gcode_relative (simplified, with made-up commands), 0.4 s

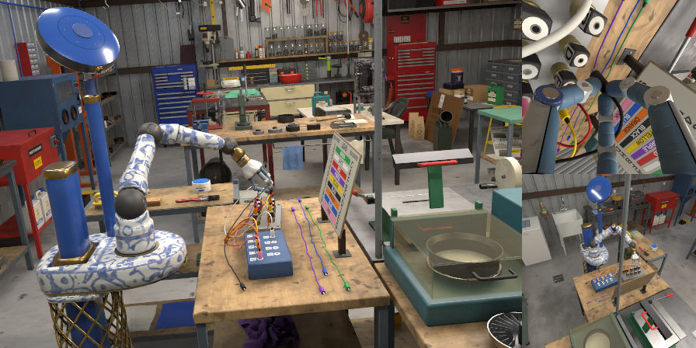R 578 321 1056, 64 -8 -76, 76 -9 65, 7, tips 0 -19 147, 9 0 143, -8 0 142. Base. Camera 471 -1662 1685, 3 96 -27, 100 -6 -7

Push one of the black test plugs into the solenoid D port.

G91 G1 X-1.8 Y-1.0 Z-5.3 A0.0 B0.0 C0.0 S8.0
